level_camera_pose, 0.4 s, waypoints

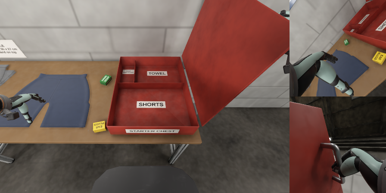R 398 182 452, -82 0 58, -1 -100 0, 0, tips 12 36 103, 18 38 104, 4 38 103. L -441 451 281, 0 100 0, 1 0 -100, 81, tips 13 10 103, 18 -89 104, 3 -89 105. Base. Head 0 52. Camera 1556, 0 79 62, 100 0 0
R599545363418500558499400500000t500500500i500500500m500500500 L390613320500600500501500400081t500500500i500500500m500500500 B500500500 E500500

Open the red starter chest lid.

R601544364418500558500400500000t506534478i497478486m500492494
